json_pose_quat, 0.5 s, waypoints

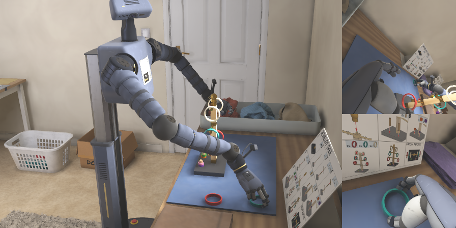R 651 -277 26, 18 16 -97, 67 -75 0, 62, tips 15 11 125, 24 88 125, 6 88 125, -10 40 60, -21 40 55. L 432 316 191, 0 -100 0, -97 0 26, 86, tips 15 4 124, 24 -97 126, 6 -97 125, -10 -40 66, -21 -39 59. Base. Camera 654 -1616 892, -24 91 -35, 97 24 -4
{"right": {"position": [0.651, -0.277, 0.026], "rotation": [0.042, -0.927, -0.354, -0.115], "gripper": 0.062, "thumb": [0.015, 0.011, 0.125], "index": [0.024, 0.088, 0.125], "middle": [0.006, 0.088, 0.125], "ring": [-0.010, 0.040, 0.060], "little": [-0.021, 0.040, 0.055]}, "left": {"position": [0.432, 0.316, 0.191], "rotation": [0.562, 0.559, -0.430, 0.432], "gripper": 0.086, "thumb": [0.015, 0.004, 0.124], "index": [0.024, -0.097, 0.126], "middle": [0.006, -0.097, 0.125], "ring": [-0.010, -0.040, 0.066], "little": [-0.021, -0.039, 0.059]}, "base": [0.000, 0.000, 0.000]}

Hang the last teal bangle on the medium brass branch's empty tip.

{"right": {"position": [0.611, -0.277, 0.057], "rotation": [0.043, -0.925, -0.360, -0.114], "gripper": 0.048, "thumb": [0.018, 0.055, 0.112], "index": [0.022, 0.062, 0.122], "middle": [0.005, 0.064, 0.120], "ring": [-0.010, 0.041, 0.057], "little": [-0.021, 0.041, 0.052]}, "left": {"index": [0.024, -0.098, 0.126], "ring": [-0.010, -0.040, 0.065]}}
